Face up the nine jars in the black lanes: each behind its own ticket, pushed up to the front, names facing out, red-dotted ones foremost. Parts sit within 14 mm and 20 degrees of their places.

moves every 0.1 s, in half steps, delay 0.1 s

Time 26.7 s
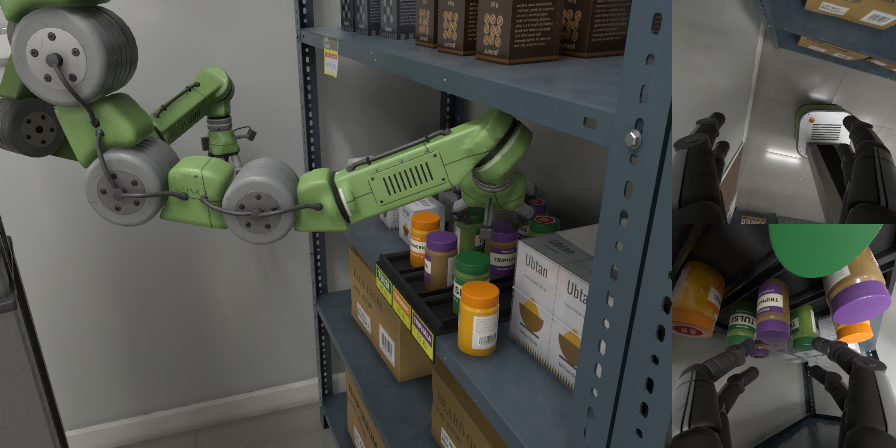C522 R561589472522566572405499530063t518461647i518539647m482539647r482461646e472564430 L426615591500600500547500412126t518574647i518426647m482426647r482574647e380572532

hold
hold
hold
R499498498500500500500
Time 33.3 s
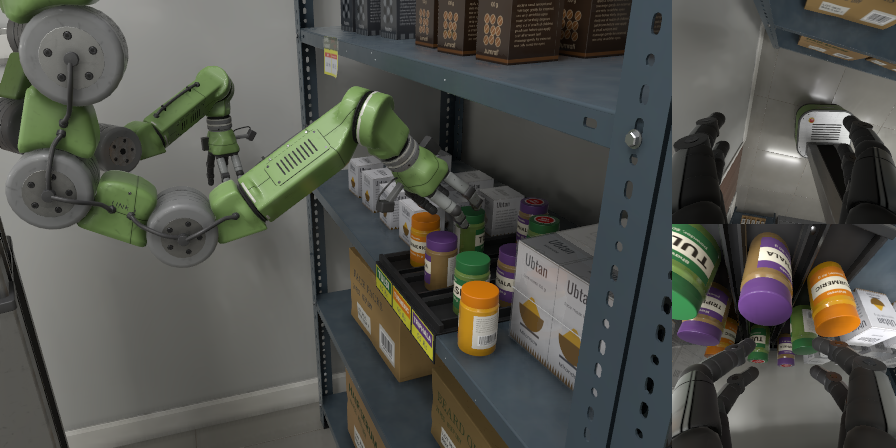C522 R543590480558572538445501583062t519461646i518539647m482539646r482461646e439577438 L426615592500600500547500412126t518574647i518426647m482426647r482574647e380572533

R456494557501454502500
R469496538500468500500
R484498518500484500500
hold
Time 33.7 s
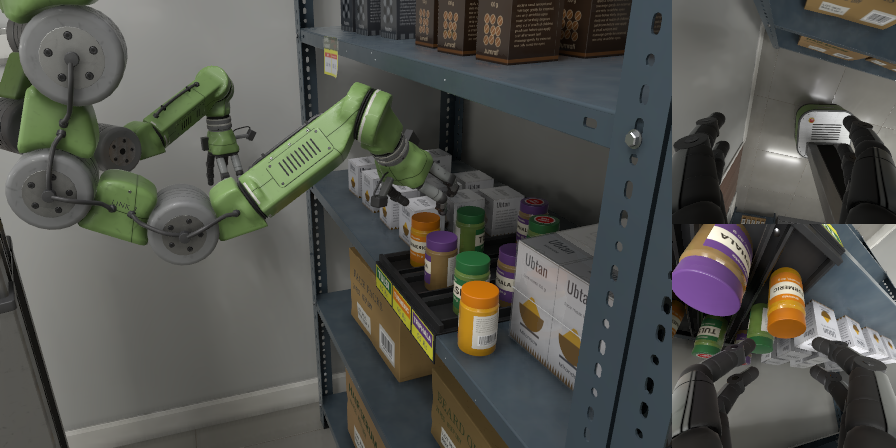C522 R535589491545572553424501565062t519461646i518539647m482539646r482461646e439576438 L426615592500600500547500412126t518574647i518426647m482426647r482574647e380572533

hold
R499498498
R501508502
R508524509
R509536511t500505500i500494500m500494500r500506500
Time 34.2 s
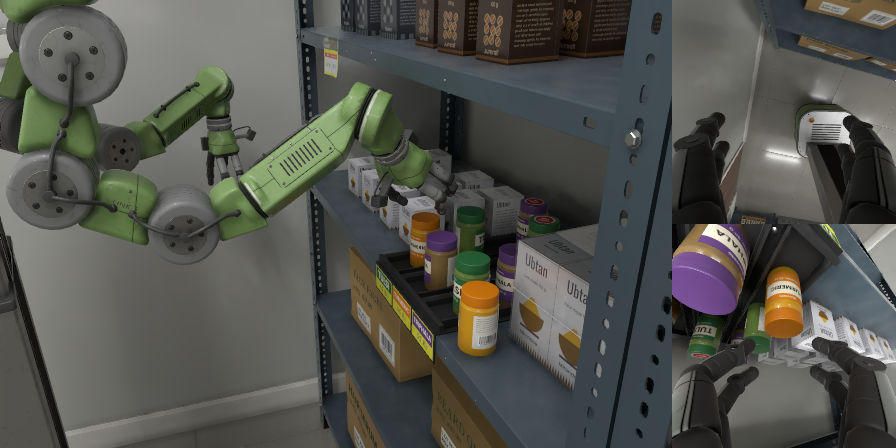C522 R535590492545572553423500564062t519461646i518539647m482539646r482461646e439576439 L426615591500600500547500412126t518574647i518426647m482426647r482574647e380572533

R508540509t500511500i500489500m500489500r500511500
R504532505500500500500t500512500i500488500m500488500r500512500
Rt500512500i500488500m500488500r500512500
Rt500506499i500490498m500492498r500508498
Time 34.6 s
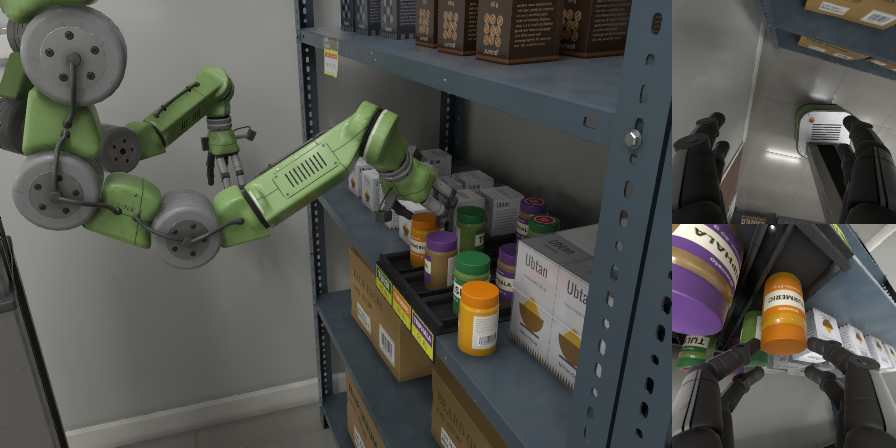C522 R537597494545572553423500564048t519469647i518533647m482530647r482470647e439578439 L426615592500600500547500412126t518574647i518426647m482426647r482574647e380572533

R497504500t500519493i500469489m500475490r500525490
Rt500533486i500452476m500461479r500539479
R499494498t500537482i500449471m500462477r500538477
R499478498t500540481i500446470m500475485r500525485
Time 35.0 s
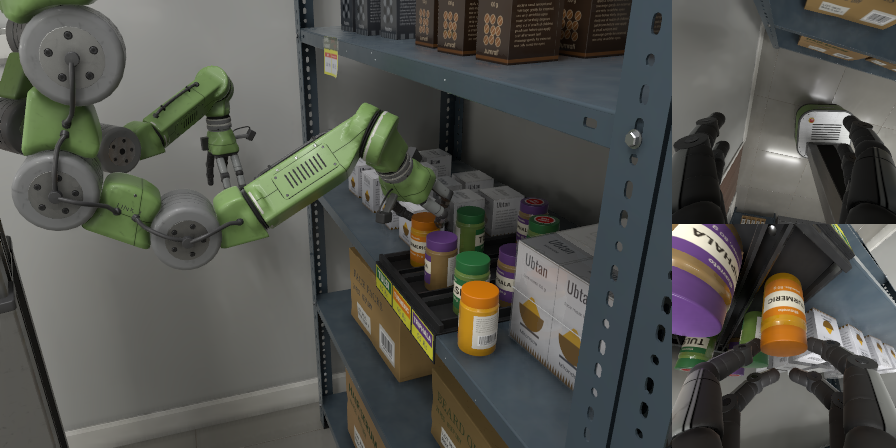C522 R537597494545572553423500564045t519470646i518531647m482513642r482487642e439579439 L426615591500600500547500412126t518574647i518426647m482426647r482574647e380572533

R506466495500504500500m500476486r500524486
R518466488502512499500
R537476472502522499500
R557486456502532499500
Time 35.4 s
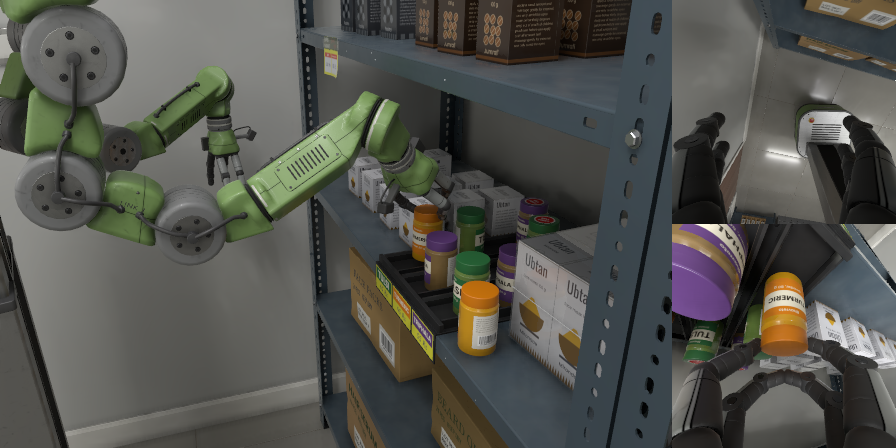C522 R539593493547572552426500567044t519471646i518531646m482505639r482495639e441577439 L426615591500600500547500412126t518574647i518426647m482426647r482574647e380572533

R571492444500538500500
R575496441500540500500
R570498447500538500500
R557502459499532498500
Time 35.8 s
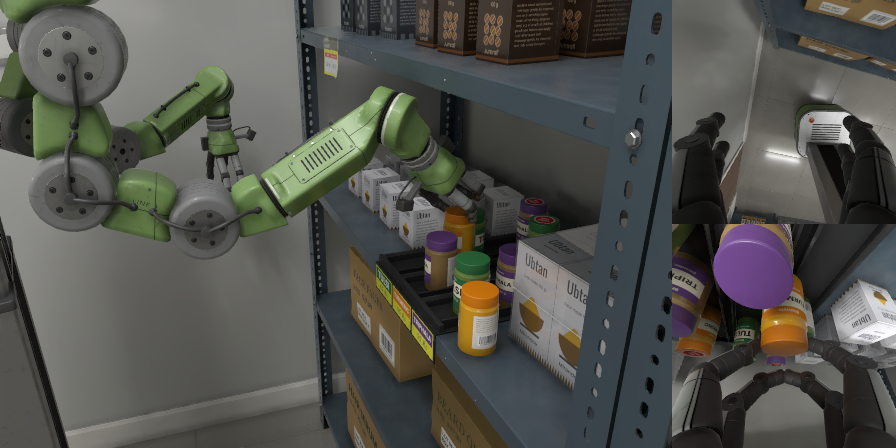C522 R553591483557572539444500583044t519471646i518531646m482505639r482495639e447575440 L426615591500600500547500412126t518574647i518426647m482426647r482574647e380572533

R535502474499522498500
R513500487
R502498496
hold
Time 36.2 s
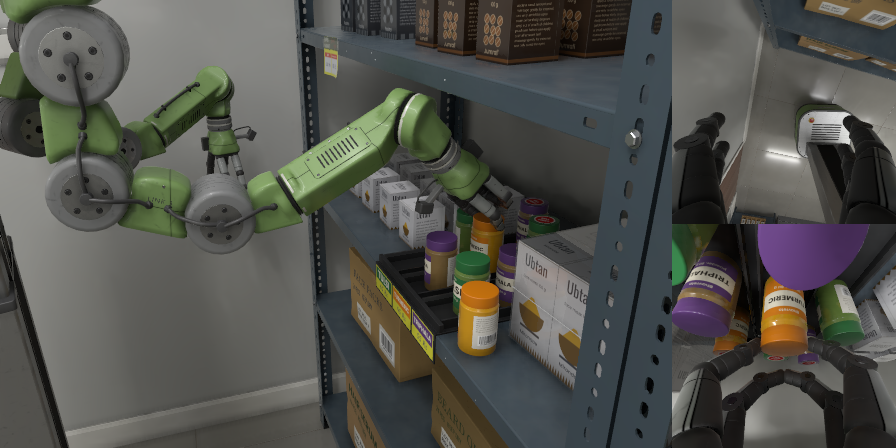C522 R562592476563572529458500591044t519471646i518531646m482505639r482495639e452574441 L426615591500600500547500412126t518574647i518426647m482426647r482574647e380572532

R497498500
R497504500
R499514498
R499524498t500521493i500469490m500487493r500513493
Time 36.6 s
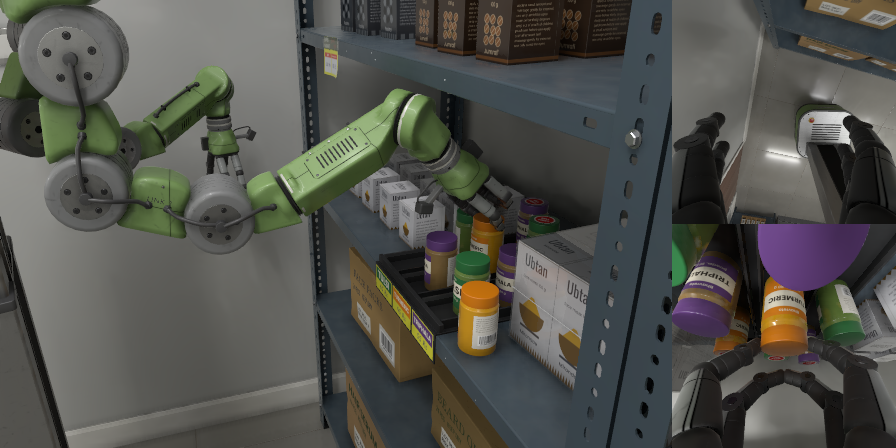C522 R561592476563572529458500591044t519471646i518531646m482505639r482495639e451574441 L426615591500600500547500412126t518574647i518426647m482426647r482574647e380572532

R497526497t500499500i500499500m500499500r500501500
R496522498i500501500m500501500r500499500
R497510500502500499500t500499500i500501500m500501500r500499500
Rt500499500i500501500m500501500r500499500
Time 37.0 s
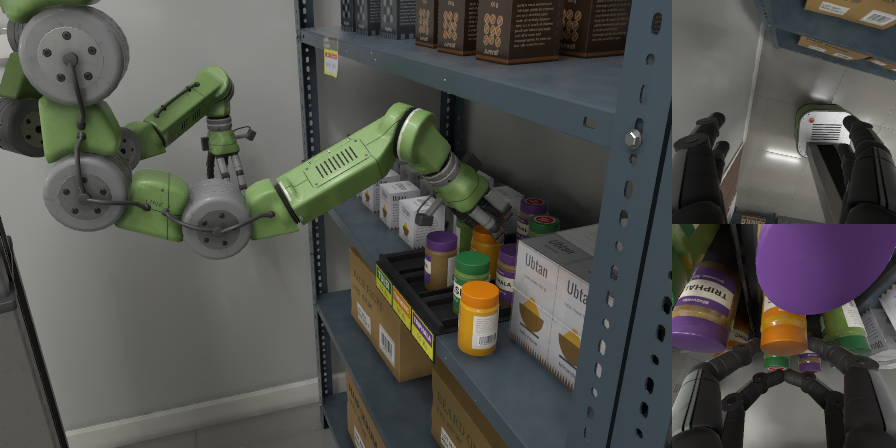C522 R562597476563572529458500591048t519469646i518533647m482506640r482493640e450576440 L426615591500600500547500412126t518574647i518426647m482426647r482574647e380572532

Rt500498500i500502500m500502500r500498500
Rt500491500i500508500m500516504r500484504
Rt500488500i500510499m500526505r500474505
R500494500500498500500t499492500i500507500m500526505r500474505
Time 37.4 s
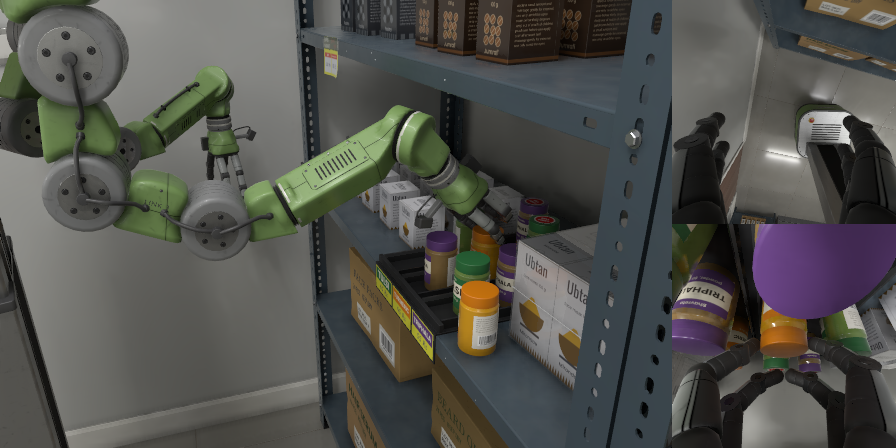C522 R561598476564571529458500591054t519466646i518535647m482511641r482489641e450576440 L426615591500600500547500412126t518574647i518426647m482426647r482574647e380572533

R504484505502482499500t499499500i500502500m500518503r500482503
R506472511500466497500t500503500i500498500m500510501
R505470522502452496500i500497500m500505501r500495501
R501470533503444497500
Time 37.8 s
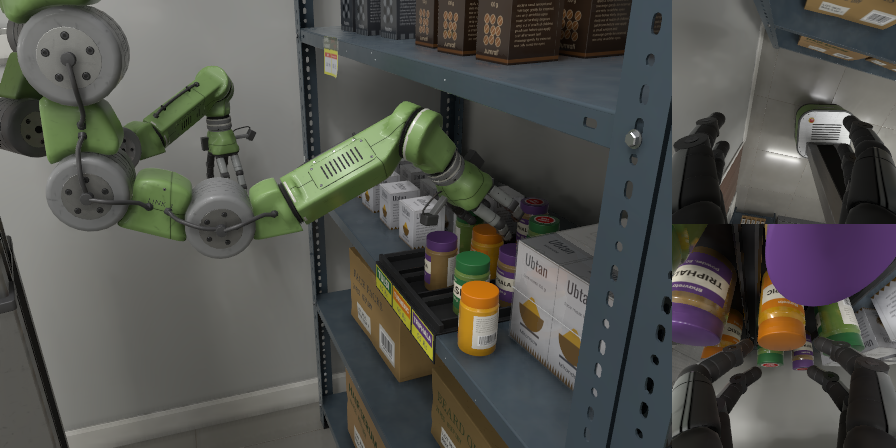C522 R562595478560571537448500585067t518459646i518542647m482536646r482464646e453575440 L426615591500600500547500412126t518574647i518426647m482426647r482574647e380572532

R495480538505440496500
R489484543505438496500
R483490545506438498500
R481490546504440499500
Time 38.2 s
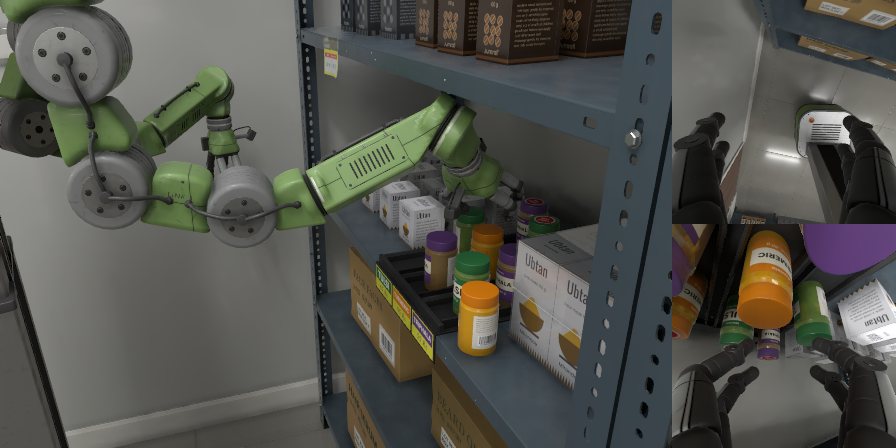C522 R561591486541568560418500557063t519460646i518540647m482539647r482461647e462570438 L426615591500600500547500412126t518574647i518426647m482426647r482574647e380572533

R485494541504446499500
R487494534504456499500
R491496520503474500500
hold
